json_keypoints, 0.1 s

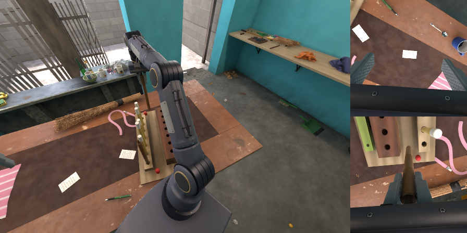R 585 -419 384, 0 0 -100, 57 82 0, 19. L 405 185 518, 0 0 -100, 0 100 0, 110. Base. Head -49 50. Camera 24 -59 830, 42 -48 -77, -76 -66 0
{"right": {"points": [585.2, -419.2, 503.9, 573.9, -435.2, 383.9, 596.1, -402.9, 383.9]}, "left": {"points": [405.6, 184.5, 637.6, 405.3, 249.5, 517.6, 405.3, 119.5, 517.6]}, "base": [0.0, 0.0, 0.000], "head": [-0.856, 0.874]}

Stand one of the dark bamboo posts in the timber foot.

{"right": {"points": [572.6, -429.3, 504.4, 566.5, -437.6, 384.4, 578.0, -420.9, 384.4]}, "left": {"points": [405.7, 184.7, 637.5, 405.6, 249.8, 517.5, 405.6, 119.8, 517.5]}, "base": [0.1, 0.1, 0.000]}
